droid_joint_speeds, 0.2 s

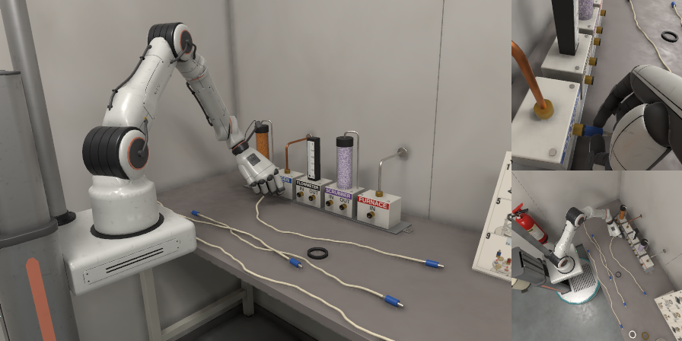R joints -29 42 98 148 -61 8, 669 156 35, 44 9 -89, -13 -98 -16, 2, tips 20 49 155, 26 81 157, 9 64 89, -14 61 80, -31 60 72. Torso joints 507. Base. Camera -276 -924 549, 60 75 -29, 77 -64 -5

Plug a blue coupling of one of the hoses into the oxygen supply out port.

[0.00, -0.01, 0.01, 0.00, 0.00, 0.00, 0.96, 0.002, -0.018, -0.003, -0.003, 0.026, -0.002, 0.000, -0.002, 0.009, 0.000, -0.003, 0.005, -0.002, -0.003, 0.005, 0.000, -0.002, 0.000, 0.00]
